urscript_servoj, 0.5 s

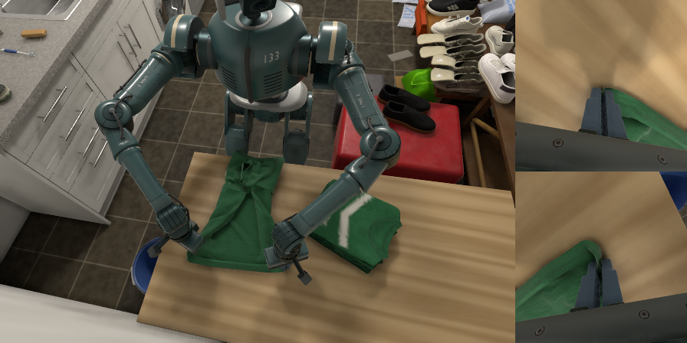R joints 92 20 -114 70 -84 65 71, 573 -123 836, 10 1 -99, -38 -92 -5, 5. L joints 89 27 -108 72 -89 68 73, 576 165 834, 11 -1 -99, 45 -89 6, 4. Torso joints 366. Base. Camera 759 190 1738, -46 -16 -87, -19 98 -8
servoj([1.6138, 0.3521, -1.9888, 1.2211, -1.4598, 1.1329, 1.2468]) # right
rq_move(243) # right
servoj([1.5524, 0.4713, -1.8783, 1.2550, -1.5584, 1.1829, 1.2709]) # left
rq_move(247) # left
set_torso([0.366])
set_base([0.000, 0.000, 0.0000])

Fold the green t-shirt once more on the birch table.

servoj([1.6123, 0.3510, -1.9883, 1.2175, -1.4601, 1.1317, 1.2451]) # right
rq_move(255) # right
servoj([1.5462, 0.4667, -1.8815, 1.2484, -1.5625, 1.1792, 1.2707]) # left
rq_move(252) # left
